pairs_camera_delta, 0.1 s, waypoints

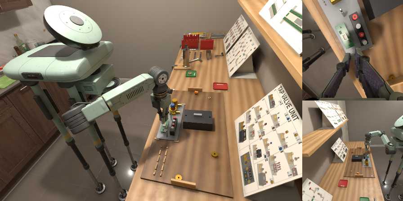R 60 91 855, 12 80 59, 75 31 -58, 10. Base. Camera 727, -12 -79 -60

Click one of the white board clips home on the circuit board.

position x=+1 y=+37 z=+43 rotation rx=+0.8 ry=+0.4 rz=+0.5 grip=-3 | base forward=+0 left=-1 turn_left=+0.0
